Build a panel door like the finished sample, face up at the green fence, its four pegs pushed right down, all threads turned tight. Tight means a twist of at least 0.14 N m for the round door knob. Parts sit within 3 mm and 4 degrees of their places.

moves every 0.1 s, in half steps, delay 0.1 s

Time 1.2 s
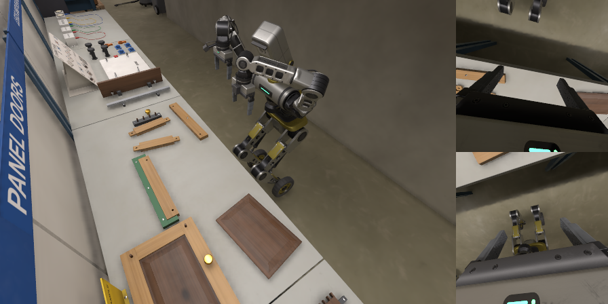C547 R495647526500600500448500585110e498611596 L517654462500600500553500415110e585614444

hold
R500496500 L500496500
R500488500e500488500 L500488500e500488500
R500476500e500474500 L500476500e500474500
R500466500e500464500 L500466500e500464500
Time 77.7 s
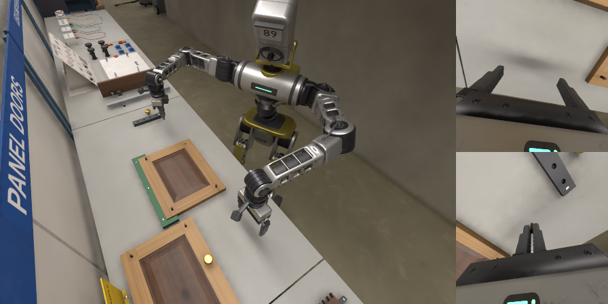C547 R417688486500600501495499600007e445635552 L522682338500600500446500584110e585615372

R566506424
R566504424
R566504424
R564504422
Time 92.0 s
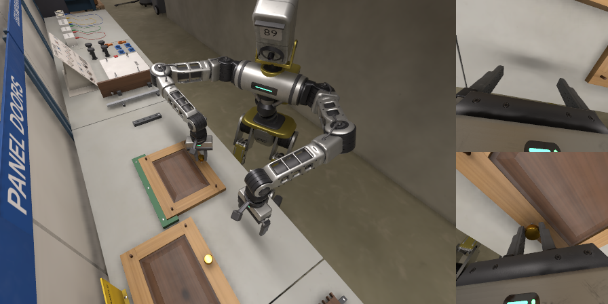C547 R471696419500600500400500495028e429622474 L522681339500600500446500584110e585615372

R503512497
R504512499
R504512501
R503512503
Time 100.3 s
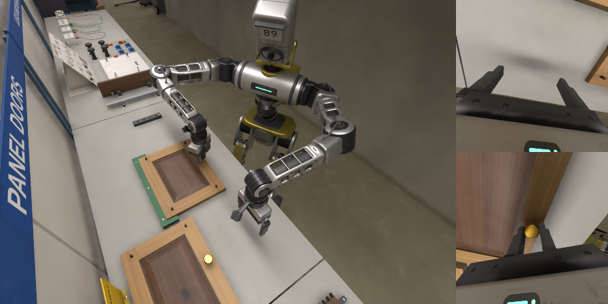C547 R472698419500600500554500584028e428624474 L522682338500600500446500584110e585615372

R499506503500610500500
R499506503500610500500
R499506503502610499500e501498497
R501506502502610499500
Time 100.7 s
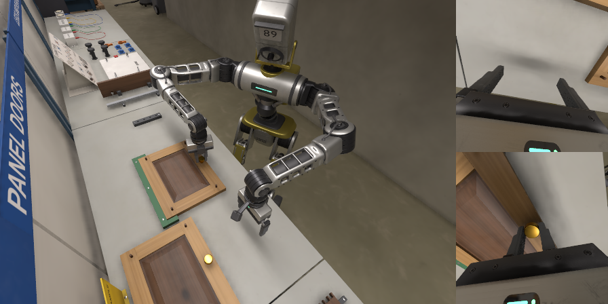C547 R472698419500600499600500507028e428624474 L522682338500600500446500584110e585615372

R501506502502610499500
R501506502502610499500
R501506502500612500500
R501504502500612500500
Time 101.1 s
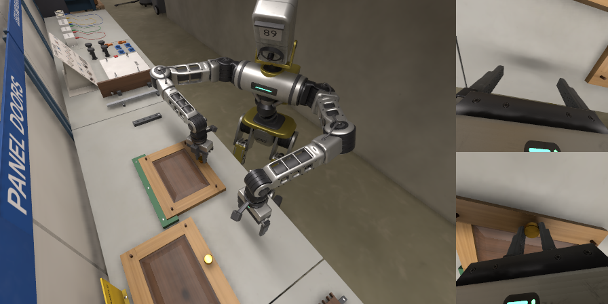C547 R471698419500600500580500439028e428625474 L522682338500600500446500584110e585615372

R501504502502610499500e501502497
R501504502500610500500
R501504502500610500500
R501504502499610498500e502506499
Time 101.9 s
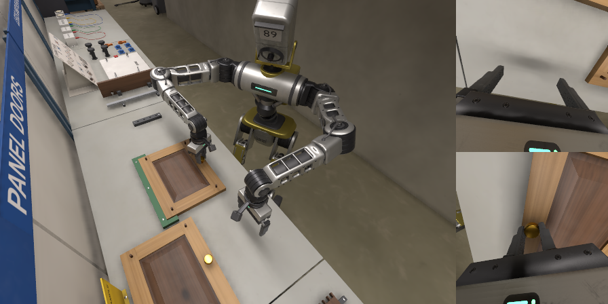C547 R471698419500600500444500417028e428627475 L522682338500600500446500584110e585615372

hold
R500504500500500500511
hold
hold
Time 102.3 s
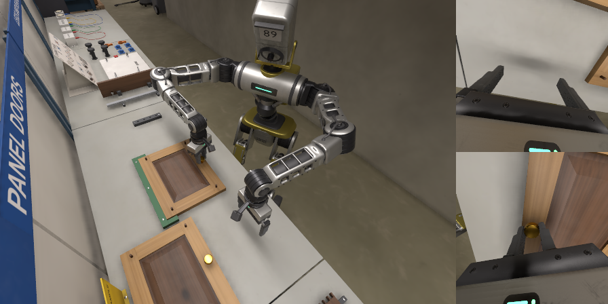C547 R471698419500600500443500418039e428627475 L522682338500600500446500584110e585615372

hold
R500500500500492500500
R500500500500456500500
R500500500500418500500e500494500
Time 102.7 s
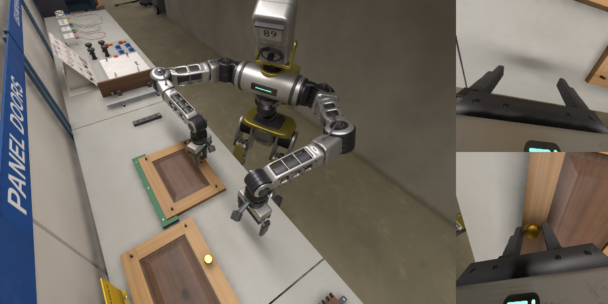C547 R471698419500600500448500414039e428627475 L522682338500600500446500584110e585615372

R500500500500402500500
R500500500500398500500
R500500500500398500500
R500500500500398500500e501492497
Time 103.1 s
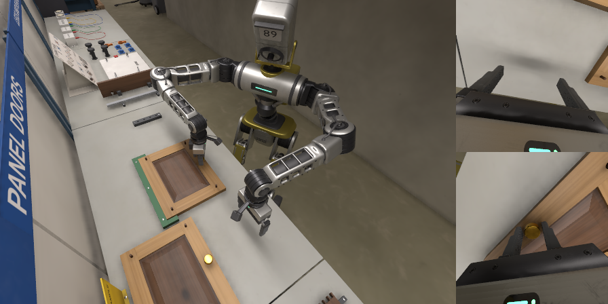C547 R472698419500600500510500401039e428626475 L522682338500600500446500584110e585615372

R500500500500396500500
R500500500500396500500
R500502500500398500500
R500500500500398500500
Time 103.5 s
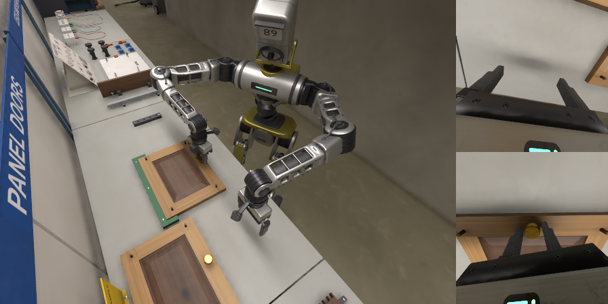C547 R472699420500600500577500437039e428626474 L522682338500600500446500584110e585615372

R500500500500398500500e500492500
R500500500500396500500
R500500500500396500500
R500500500500398500500
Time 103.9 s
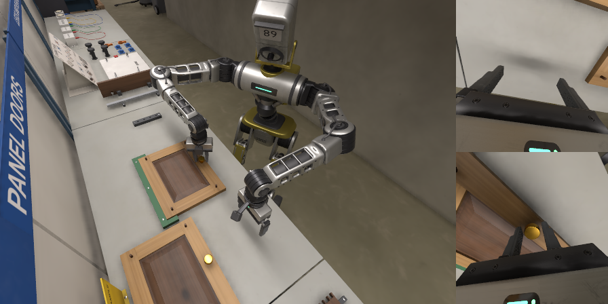C547 R471699419500600500600500509039e428625474 L522682338500600500446500584110e585615372

R500500500500398500500e500496500
R500500500500398500500
R500500500500398500500
R500500500500396500500e500496500
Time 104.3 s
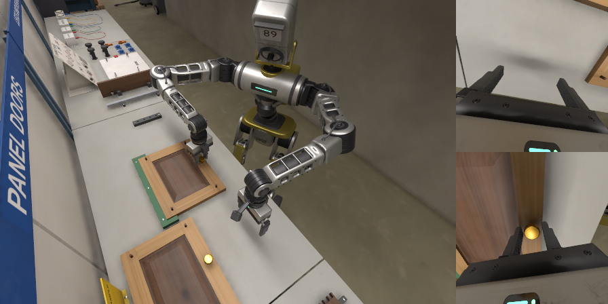C547 R471699419500600500564500577039e428624474 L522682338500600500446500584110e585615372

R500500500500396500500
R500500500500398500500
R500500500502398499500
R500500500502398499500e502492495
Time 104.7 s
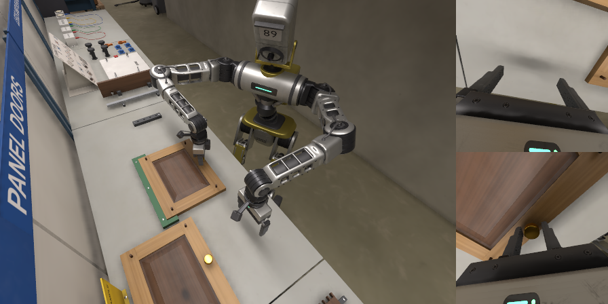C547 R471699419500600500491500600039e428624474 L522682338500600500446500584110e585615372

R500500500500396500500
R500500500500396500500
R500500500500398500500
R500500500500404500500
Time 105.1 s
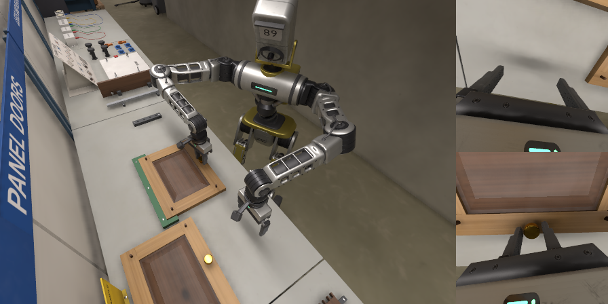C547 R471699420500600500424500564039e429623474 L522682338500600500446500584110e585615372

R500500500500440500500
R500500500500480500500
hold
hold
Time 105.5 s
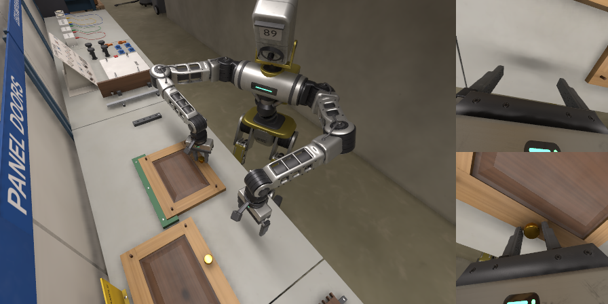C547 R471698419500600500403500524039e429623474 L522682338500600500446500584110e585615372

R500500500500500500461
hold
hold
R500500500
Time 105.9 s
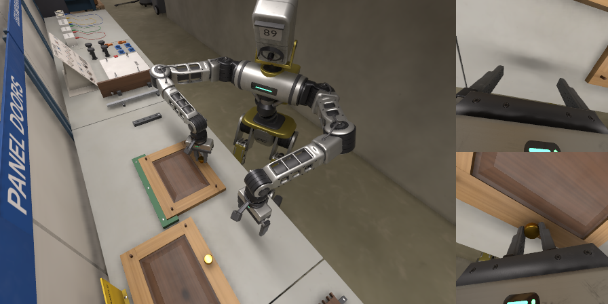C547 R471698419500600500403500524028e429623474 L522682338500600500446500584110e585615372

R500500500500524500500e500494500
R500500500500566500500
R500500500500594500500
R500500500500600500500
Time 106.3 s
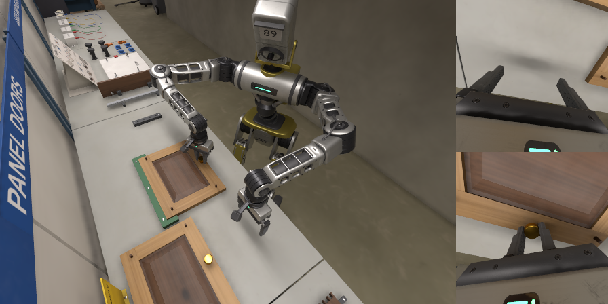C547 R472699419500600500416500554028e429623474 L522682338500600500446500584110e585615372

R500500500500602500500e500498500
R500500500500604500500
R500500500500602500500
R500500500500602500500
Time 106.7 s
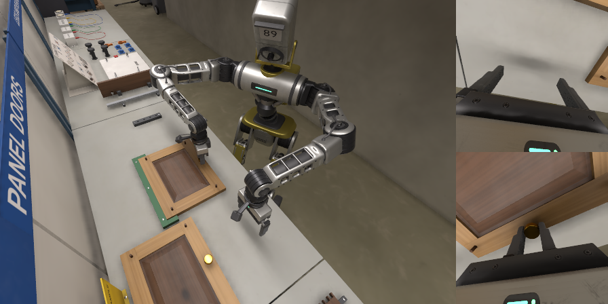C547 R472699419500600500477500597028e429623474 L522682338500600500446500584110e585615372

R500500500500604500500
R500500500500604500500e500496500
R500500500500602500500
R500500500500602500500
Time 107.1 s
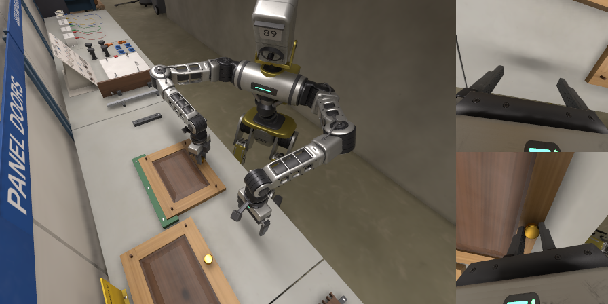C547 R472699419500600500553500585028e429624474 L522681338500600500446500584110e585615372

R501500502500602500500
R501500502500604500500
R500500500500604500500e500496500
R500500500500602500500
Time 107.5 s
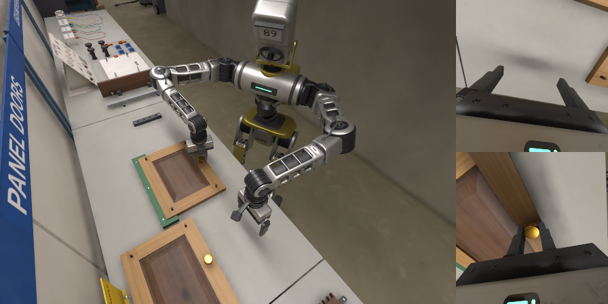C547 R472699419500600500599500514028e428625474 L522682338500600500446500584110e585615372

R500500500501602502500
R500500500500604500500
R500500500500604500500
R501500502501602502500e501500497
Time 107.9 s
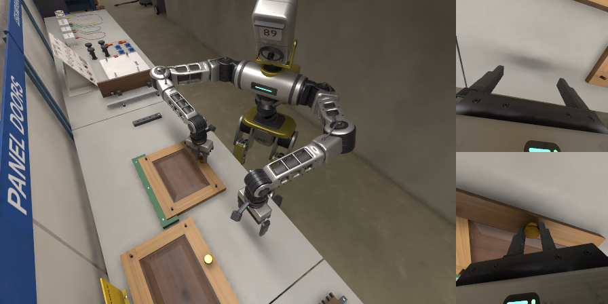C547 R471699419500600500585500448028e428625474 L522682338500600500446500584110e585615372

R500498500500602500500
R500498500500602500500
R500500500500604500500
R500498500500604500500e500498500
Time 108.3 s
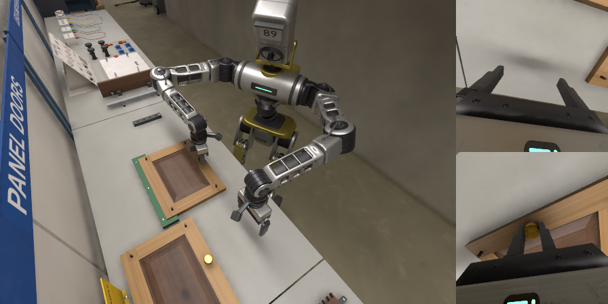C547 R471699419500600500525500403028e428626475 L522682338500600500446500584110e585615372

R500498500502602499500
R500498500500602500500
R500498500500580500500
R500498500500538500500
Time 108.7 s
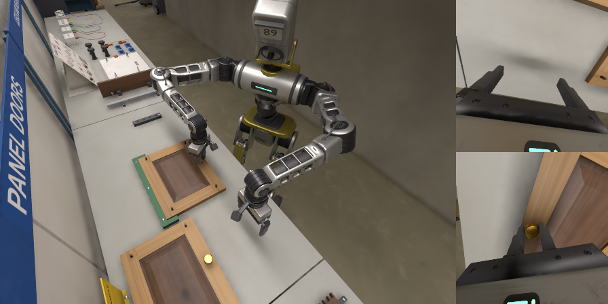C547 R471699420500600500451500413028e428627475 L522682338500600500446500584110e585614372

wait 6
R500496500
hold
hold
R502498499500500500511
hold
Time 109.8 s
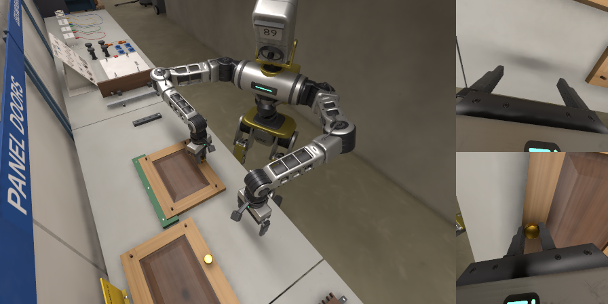C547 R471699420500600500443500418028e428627475 L522682338500600500446500584110e585614372

hold
hold
R498500501500494500500
R498500501500458500500
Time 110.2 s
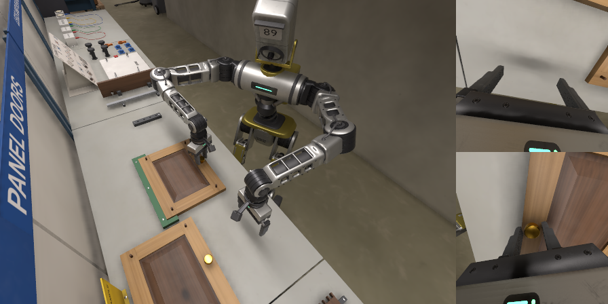C547 R472698419500600500443500418039e428627475 L522682338500600500446500584110e585614372

R500500500500418500500e501492497 Le498500501
R500500500500400500500
R500500500500398500500
R500500500500398500500
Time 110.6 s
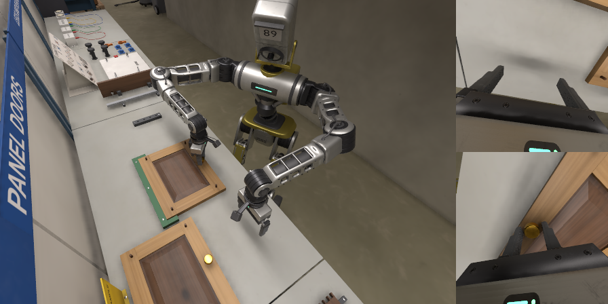C547 R471698419500600500501500400039e428626475 L522682338500600500446500584110e585614372

R500500500500398500500e501492497
R500500500500398500500
R500500500500398500500
R501502502500396500500
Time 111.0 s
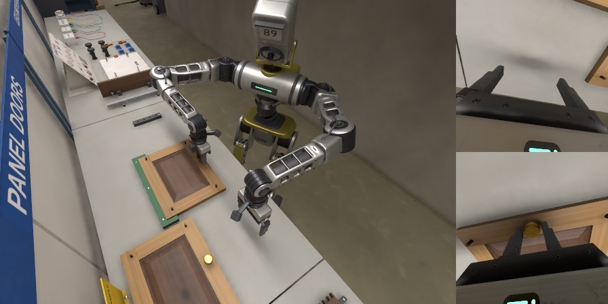C547 R471698419500600500571500429039e428625474 L522682338500600500446500584110e585614372

R500500500500396500500
R500500500500398500500e500492500
R500500500500398500500
R500500500500398500500
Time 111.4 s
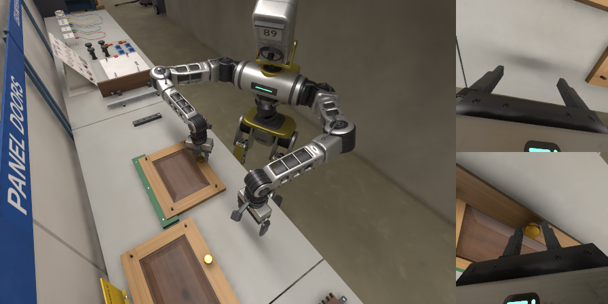C547 R471698419500600500599500490039e428625474 L522682338500600500446500584110e585615372

R500500500500398500500
R500500500500398500500e501494497
R500500500500398500500
R500500500500398500500
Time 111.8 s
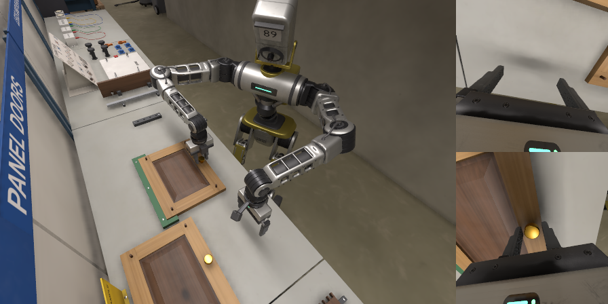C547 R472698420500600500578500563039e429624474 L522681338500600500446500584110e585614372

R500500500500398500500
R500500500500396500500
R500500500500396500500e500492500
R500500500500398500500
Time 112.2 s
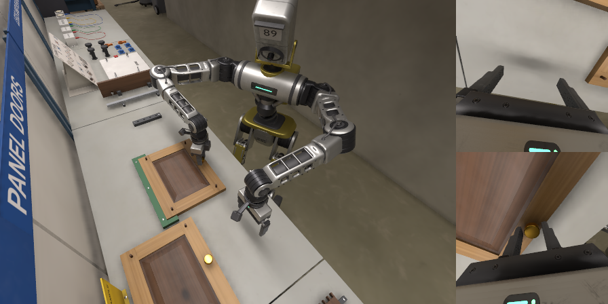C547 R472698420500600500501500600039e429624474 L522682338500600500446500584110e585614372

R500500500502398499500
R500500500502398499500
R500500500500398500500
R500500500500398500500
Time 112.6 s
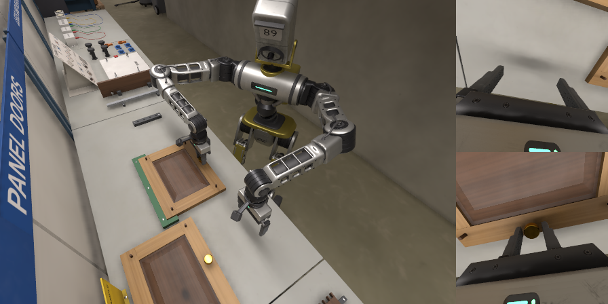C547 R471698419500600500438500579039e429623474 L522682338500600500446500584110e585614372

R500500500500404500500e500492500
R500500500500440500500
hold
hold
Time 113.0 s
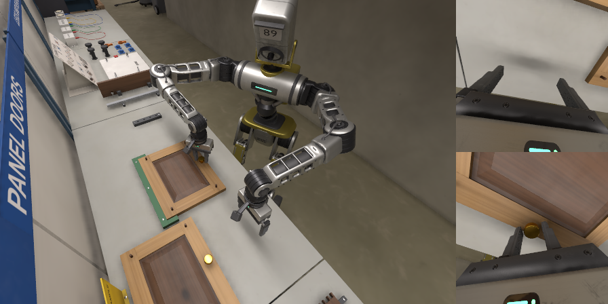C547 R472698420500600500403500526039e429623474 L522682338500600500446500584110e585614372

R500500500500500500500
hold
R500500500500500500461
hold
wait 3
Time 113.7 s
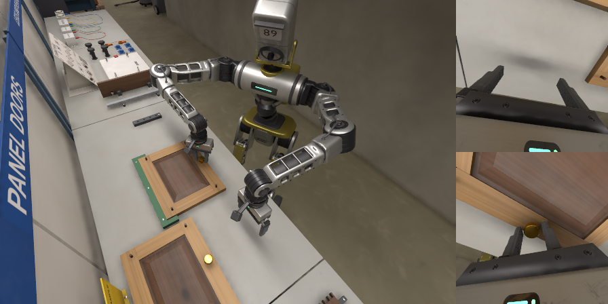C547 R472698420500600500403500525032e429623474 L522682338500600500446500584110e585614372

hold
R500500500500508500500
R500500500500544500500
R500500500500582500500
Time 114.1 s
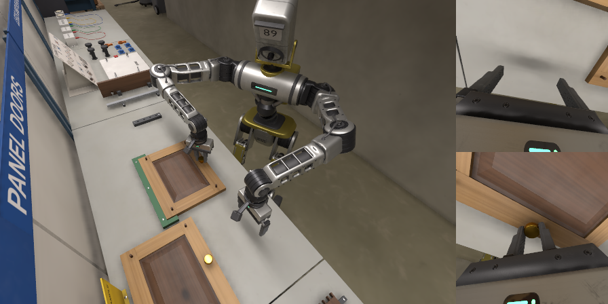C547 R472698420500600500405500531028e429623474 L522682338500600500446500584110e585614372

R500500500500598500500
R500500500500602500500e500498500
R500500500500602500500
R500500500500602500500
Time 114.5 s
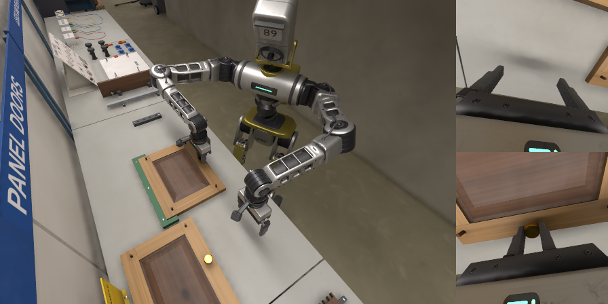C547 R472698420500600500459500591028e429623474 L522682338500600500446500584110e585614372

R500500500500602500500
R500500500500604500500e500496500
R500498500500604500500
R500498500500602500500
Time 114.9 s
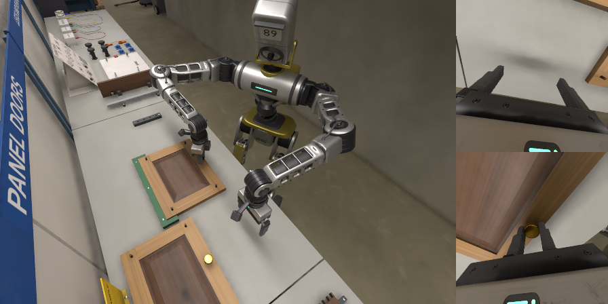C547 R472698419500600500526500596028e429624474 L522682338500600500446500584110e585614372

R500498500500602500500
R500498500500602500500
R500498500500602500500
R500498500500602500500e499498503
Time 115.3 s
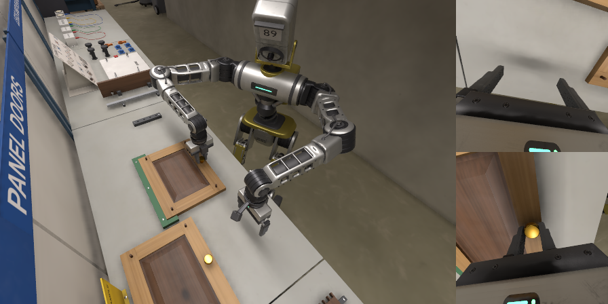C547 R472698419500600500586500551028e428625474 L522682338500600500446500584110e585614372

R500498500500604500500
R500498500501604502500
R500498500501602502500
R500498500500602500500e500498500
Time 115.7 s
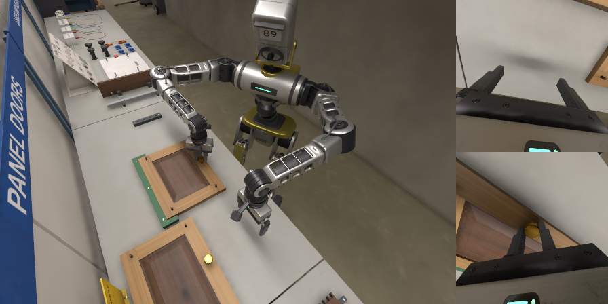C547 R472698419500600500594500466028e428626474 L522682338500600500446500584110e585615372

R500498500500602500500
R501498502500602500500
R500498500500602500500
R500498500500604500500e500498500
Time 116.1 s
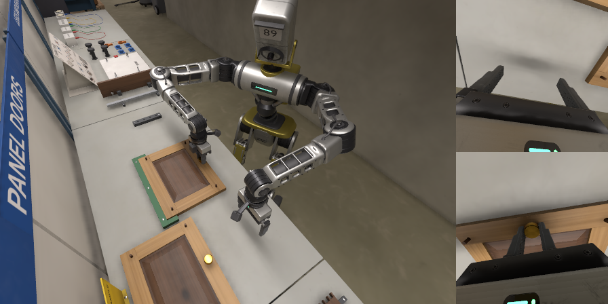C547 R471698420500600500552500414028e428626475 L522682338500600500446500584110e585614372

R500498500500604500500
R500498500500602500500
R500498500500602500500
R500498500500596500500e501498497 Le501500502
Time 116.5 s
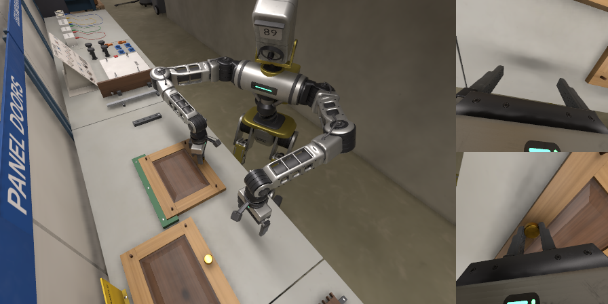C547 R471698419500600500476500403028e428626475 L522682338500600500446500584110e585614372

R500498500500560500500
hold
R500498500
hold
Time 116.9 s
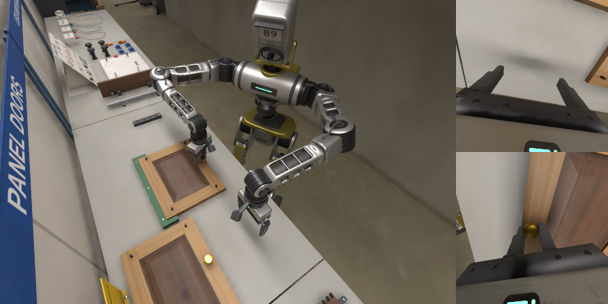C547 R471698420500600500444500417028e428626475 L522682338500600500446500584110e585614372

R500498500500500500511
hold
hold
hold
R500500500500494500500
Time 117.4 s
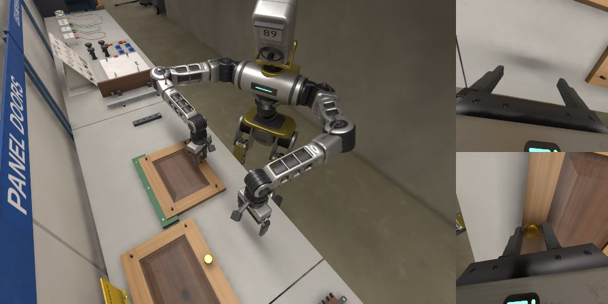C547 R471698419500600500444500417039e428626475 L522682338500600500446500584110e585614372

R500500500500458500500
R500500500500418500500
R500502500500400500500
R500500500500398500500
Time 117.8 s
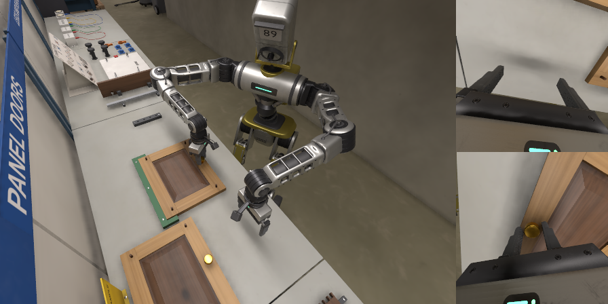C547 R471698419500600500472500404039e428626475 L522682338500600500446500584110e585614372

R500500500500398500500e501492497
R500500500501398502500 Le504506499
R502500499500398500500
R501500502500396500500
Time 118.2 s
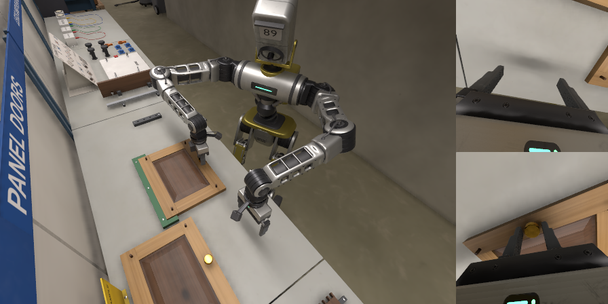C547 R471698419500600500548500412039e428625474 L522681338500600500446500584110e585614372

R498500501500398500500
R500500500500398500500e500494500
R502500499500398500500
R500500500500398500500
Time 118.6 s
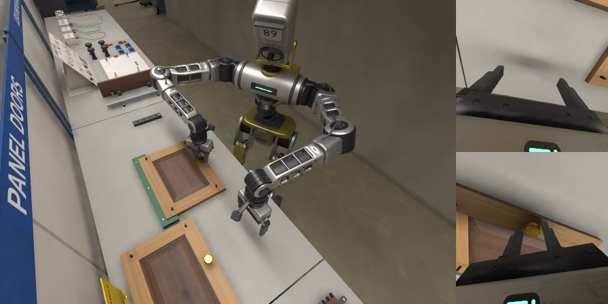C547 R471698419500600500596500471039e428625474 L522682338500600500446500584110e585615372

R500500500500398500500
R500500500500398500500e501492497
R500500500500396500500
R500500500500396500500
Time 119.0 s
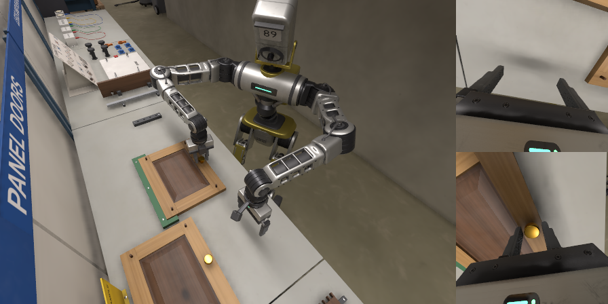C547 R472698419500600500589500546039e428624474 L522681338500600500446500584110e585615372

R500500500500398500500
R500500500500398500500
R500500500500398500500e500494500
R500500500500398500500
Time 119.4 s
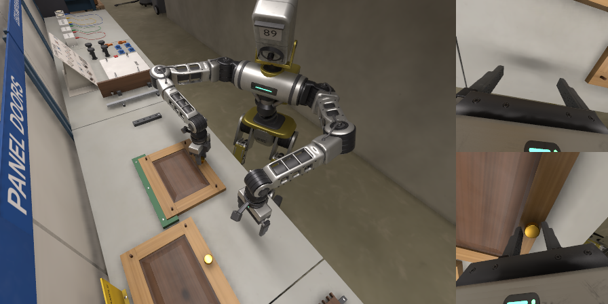C547 R472698419500600500521500598039e428624474 L522682338500600500446500584110e585615372

R500500500500398500500
R500500500502398499500
R500500500500398500500e500494500
R500500500500398500500
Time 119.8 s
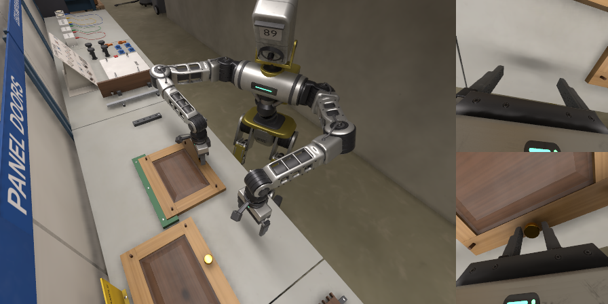C547 R472698419500600500446500584039e429623474 L522682338500600500446500584110e585615372

R500500500500396500500
R500500500500404500500
R500500500500442500500
R500500500500480500500
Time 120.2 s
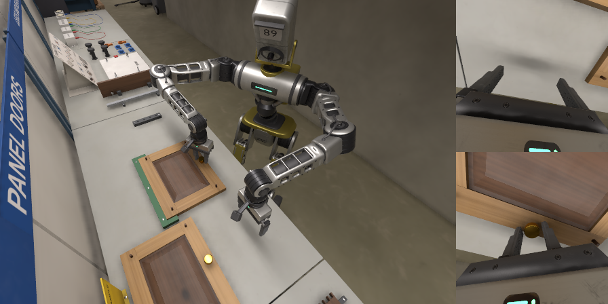C547 R472698419500600500404500528039e429623474 L522682338500600500446500584110e585615372

hold
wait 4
R500502500
hold
hold
